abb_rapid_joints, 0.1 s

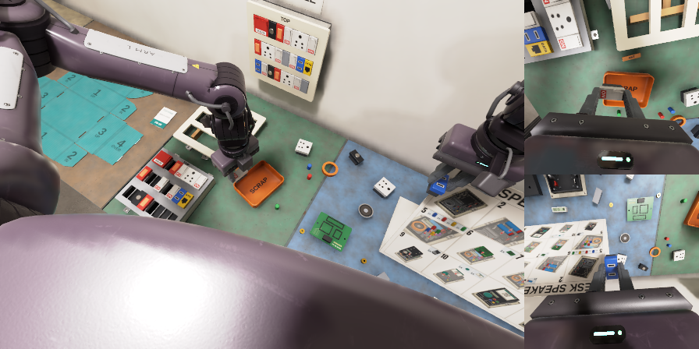R joints 129 54 -128 122 -75 14 167, 417 -247 282, 3 -2 -100, 24 97 -2, 21. L joints 91 42 -118 111 -64 -8 37, 401 175 109, 0 0 -100, 87 -50 0, 44. Torso joints 841. Base. Camera 116 18 713, 44 14 -89, 30 -95 0
T_ROB_R: MoveAbsJ [129.1,53.6,-127.8,121.6,-74.6,13.8,166.5], vmax, fine, tool0;
T_ROB_R: g_MoveTo 21.0;
T_ROB_L: MoveAbsJ [91.5,42.3,-118.0,111.0,-64.2,-8.4,36.6], vmax, fine, tool0;
T_ROB_L: g_MoveTo 43.6;
Set_torso [841.5];
Set_base [0.0,0.0,0.0];

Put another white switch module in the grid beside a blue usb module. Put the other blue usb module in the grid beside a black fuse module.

T_ROB_R: MoveAbsJ [123.8,47.4,-126.5,124.0,-69.1,10.7,166.4], vmax, fine, tool0;
T_ROB_R: g_MoveTo 0.2;
T_ROB_L: MoveAbsJ [91.7,42.5,-117.9,111.2,-64.4,-8.3,36.7], vmax, fine, tool0;
T_ROB_L: g_MoveTo 34.1;
Set_torso [840.2];
Set_base [0.0,-0.1,0.0];
